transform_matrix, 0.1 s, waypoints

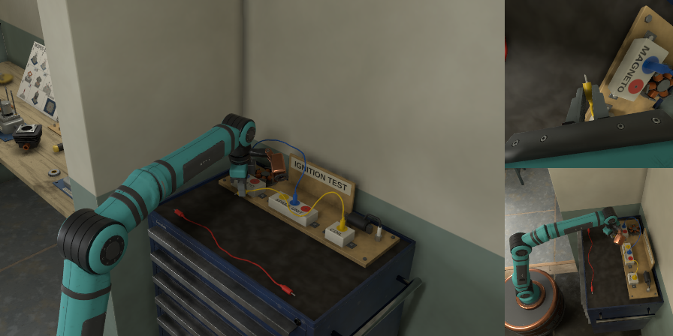R 810 134 69, 14 4 -99, 81 57 14, 13. Camera -224 -867 991, 63 59 -50, 69 -73 1
matrix: -0.571 0.809 0.141 0.810 0.820 0.571 0.044 0.134 -0.044 0.141 -0.989 0.069; gripper: 0.013

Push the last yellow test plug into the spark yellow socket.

matrix: -0.628 0.727 0.277 0.821 0.744 0.666 -0.063 0.115 -0.231 0.167 -0.959 0.087; gripper: 0.000
